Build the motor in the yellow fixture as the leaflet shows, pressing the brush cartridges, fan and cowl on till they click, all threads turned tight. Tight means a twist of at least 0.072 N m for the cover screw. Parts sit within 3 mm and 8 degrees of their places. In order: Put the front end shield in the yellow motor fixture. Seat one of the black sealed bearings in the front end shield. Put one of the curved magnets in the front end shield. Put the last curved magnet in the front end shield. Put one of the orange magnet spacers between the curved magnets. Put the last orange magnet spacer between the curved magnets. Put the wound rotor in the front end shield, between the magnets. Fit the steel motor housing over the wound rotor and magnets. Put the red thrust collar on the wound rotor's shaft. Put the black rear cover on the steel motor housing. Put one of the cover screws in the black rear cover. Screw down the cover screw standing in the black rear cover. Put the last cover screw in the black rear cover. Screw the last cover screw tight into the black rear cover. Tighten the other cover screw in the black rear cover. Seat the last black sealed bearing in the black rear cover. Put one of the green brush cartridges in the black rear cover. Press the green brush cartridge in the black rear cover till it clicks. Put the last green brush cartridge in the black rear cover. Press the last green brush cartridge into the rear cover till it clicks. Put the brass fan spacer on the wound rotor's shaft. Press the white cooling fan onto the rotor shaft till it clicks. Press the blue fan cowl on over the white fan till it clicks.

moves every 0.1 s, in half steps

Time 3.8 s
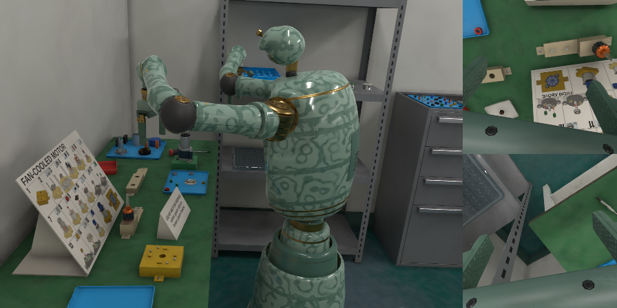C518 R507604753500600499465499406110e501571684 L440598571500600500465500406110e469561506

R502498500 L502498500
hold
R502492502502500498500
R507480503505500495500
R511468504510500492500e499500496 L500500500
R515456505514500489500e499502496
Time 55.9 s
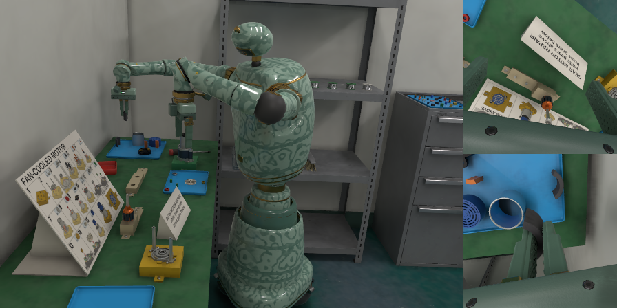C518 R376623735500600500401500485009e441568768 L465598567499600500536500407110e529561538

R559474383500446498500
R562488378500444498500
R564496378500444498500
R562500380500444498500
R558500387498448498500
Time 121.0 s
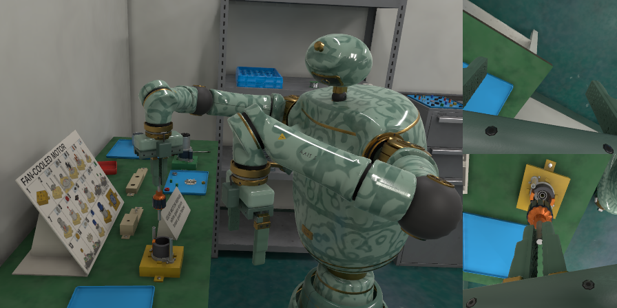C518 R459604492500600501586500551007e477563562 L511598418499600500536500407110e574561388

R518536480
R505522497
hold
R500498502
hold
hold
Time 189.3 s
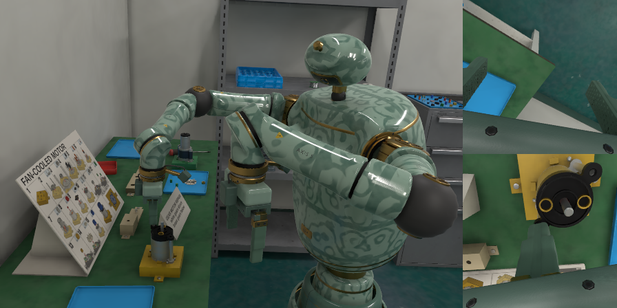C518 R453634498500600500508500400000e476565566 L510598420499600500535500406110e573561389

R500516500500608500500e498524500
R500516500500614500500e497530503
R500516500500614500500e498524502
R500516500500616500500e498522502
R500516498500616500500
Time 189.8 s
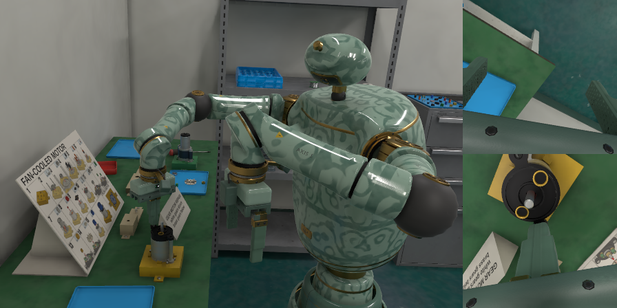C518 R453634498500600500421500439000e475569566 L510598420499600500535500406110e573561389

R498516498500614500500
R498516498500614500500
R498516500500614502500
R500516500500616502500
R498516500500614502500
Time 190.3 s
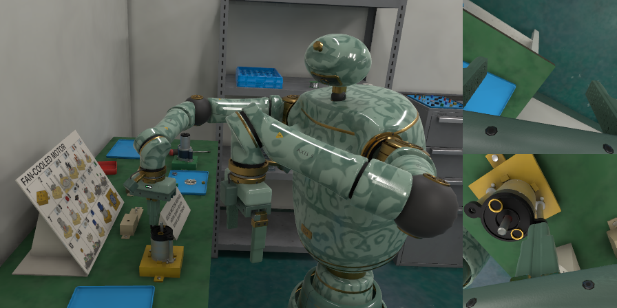C518 R453634498500600500404500526000e475573566 L510598420499600500535500406110e573561389

R498516500500614502500
R498516500500616500500
R498516500500616500500e503534503
R497516503500614502500e503536503
R498516502500614502500
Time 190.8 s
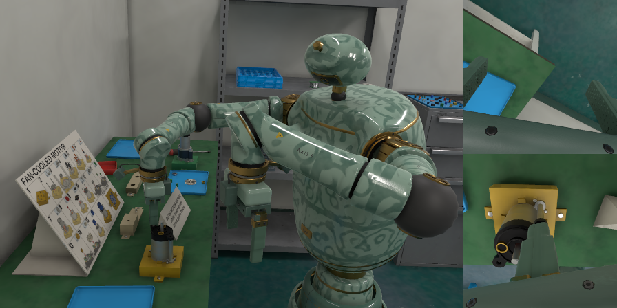C518 R453634498500600500483500599000e475578567 L510598419499600500535500406110e573560389

R498516502500616500500
R498516502500616500500
R498516502502614500500
R498516502502614500500
R501516504500614500500
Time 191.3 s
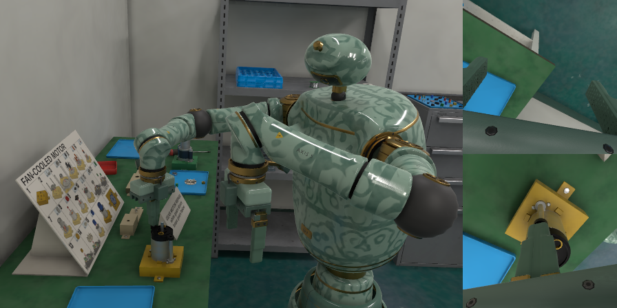C518 R453634498500600500569500573000e476583566 L510598419499600500535500406110e573561389

R501516504500616500500
R501516504502616500500e503522497
R500516502502614500500e503520495
R502516502502602500500
R502516502500586498500
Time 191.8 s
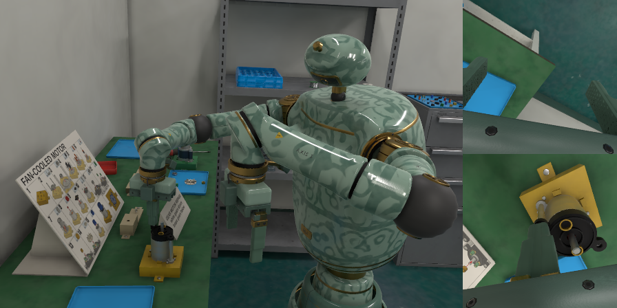C518 R453634498499600500596501472000e476587566 L510598420499600500535500406110e573561389

R502516502500552498500
R502516502500522498500
hold
hold
R502506502502492500500
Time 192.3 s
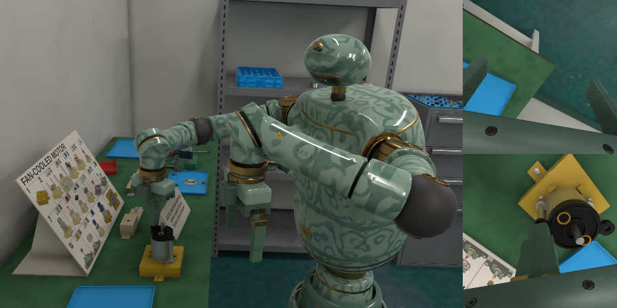C518 R453634498499600499587500450000e477589566 L510598420499600500535500406110e573561389

R502498502502476500500
R502496502502440498500
R502496502500406498500
R502496500500390500500
R502498500500386500500
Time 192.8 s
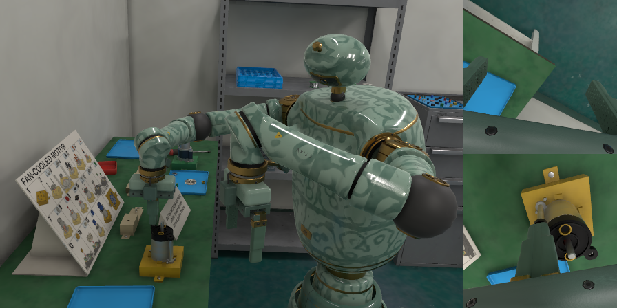C518 R453634498500600500599500510000e476584567 L510598419499600500535500406110e573561389

R500498500500386498500
R500498502500386498500
R500498502500386500500
R500500502500384500500
R500500500500386500500
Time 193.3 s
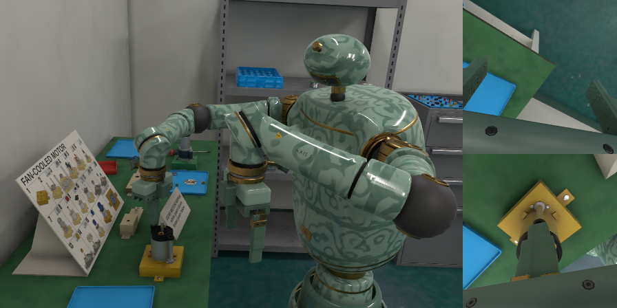C518 R453634498500600500540500592000e475578567 L510598419499600500535500406110e573561389

R500498500500386500500
R502498500500386498500
R502498502500386498500e500490500
R500500502500386500500
R500500502500386500500
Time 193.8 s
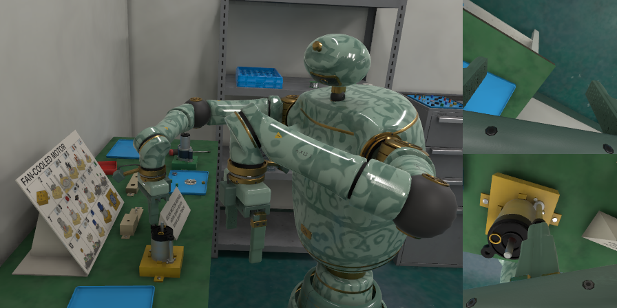C518 R453633498500600500450500587000e475574567 L510598419499600500535500406110e573561389

R500500500500386500500
R500500500500384498500
R500498500500384498500
R502498502500386500500
R502498500500386500500
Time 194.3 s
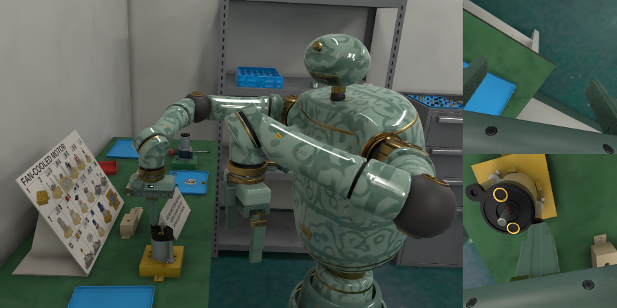C518 R453634498500600500401500489000e475569566 L510598419499600500535500406110e573561389

R502500500500386500500
R500500500500386500500
R500498502500386498500
R500498502502384498500
R500498502500388500500
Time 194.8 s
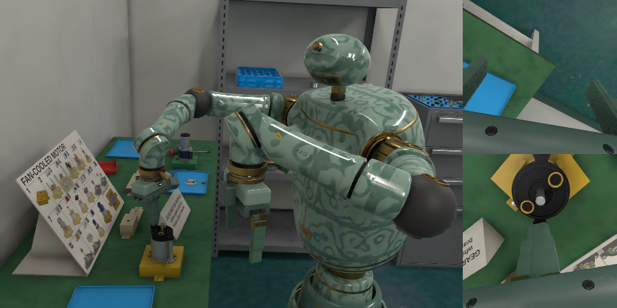C518 R453634498500600500450500413000e476565565 L510598419499600500535500406110e573561389

R502500500500398500500
R500500502500414500500
R500504500500448500500
R500508500
R502512500
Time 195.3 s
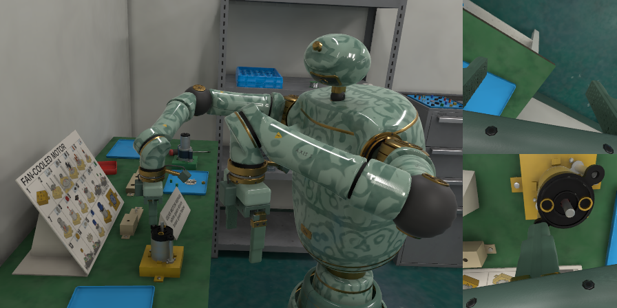C518 R453634498500600500520500402000e476564565 L510598419499600500535500406110e573561389

R502516502500506500500
R502516502500534500500
R502518502502566498500
R502518500500592498500e496528501
R500518500500608500500
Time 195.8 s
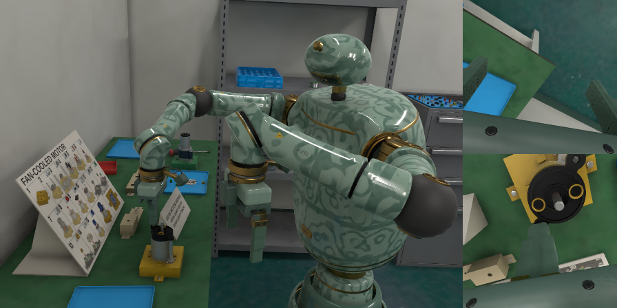C518 R453634498500600500489500401000e476566565 L510598420499600500535500406110e573561389

R500518500500614500500
R500518500500614500500
R500518500500616500500
R500518498500616500500
R498518498500614500500
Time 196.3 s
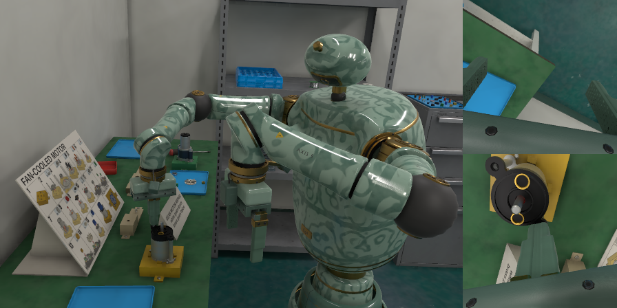C518 R453634499500600500409500458000e475569566 L510598420499600500535500406110e573561389

R498518498500614502500
R498518500500616502500
R500518500500614500500
R498518500500614500500
R498518500500616500500
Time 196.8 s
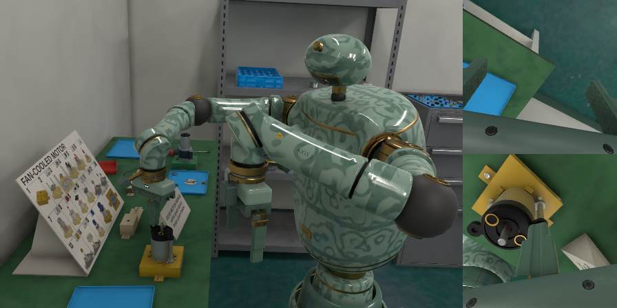C518 R454634498500600500423501564000e475572567 L510598420499600500535500406110e573561389

R496518501500616502500e500534502
R496518501500616502500
R498518502500614500500
R498518502500614500500
R497518503500616500500
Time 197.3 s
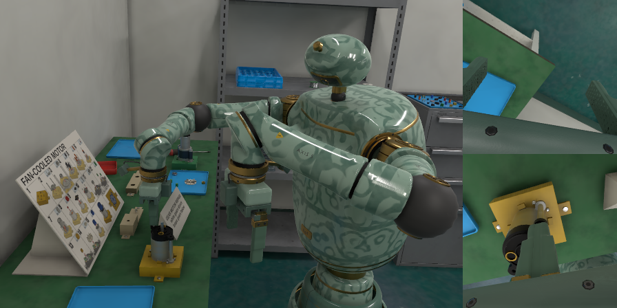C518 R453634498500600499504501600000e475578567 L510598419499600500535500406110e573561389

R498518502502616500500
R498518502502616500500
R499518504500614500500
R499518504500616500500
R501518504502616500500
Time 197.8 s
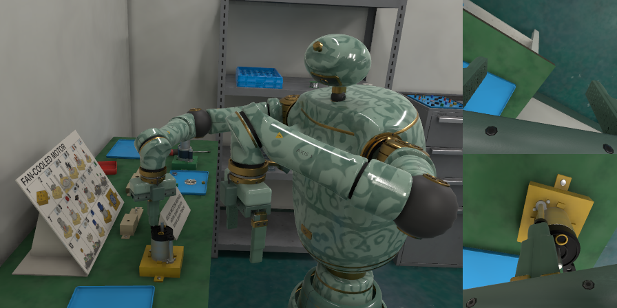C518 R453634498499600499593501538000e476583567 L510598419499600500535500406110e573561389

R501518504502616500500
R503518503500612498500
R502518502500602498500e509538496
R502518502502586498500
R502518502502554498500
